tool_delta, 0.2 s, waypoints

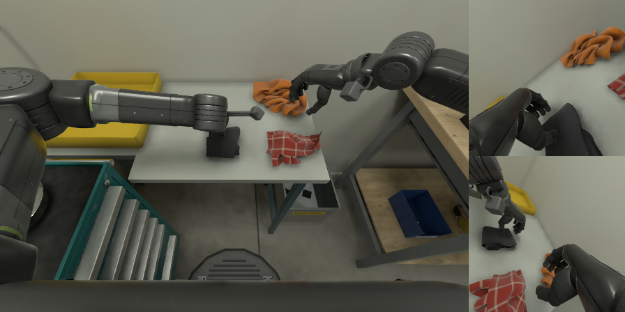R 182 366 413, -11 99 13, -66 -17 73, 39, tips 15 20 124, 21 74 125, 4 73 125, -12 74 122, -27 76 109. L -40 470 426, -1 99 12, 3 12 -99, 37, tips 15 -21 124, 21 -72 125, 4 -72 125, -12 -73 122, -28 -75 109. Base. Head 0 55. Camera 528, 0 83 56, 100 0 0

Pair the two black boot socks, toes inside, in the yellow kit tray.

R500500500500500500501t500499500i500499500m500500500r500500500l500500500 L498499475500500504501t500500500i500499500m500500500r499500500l500500500 B500500500
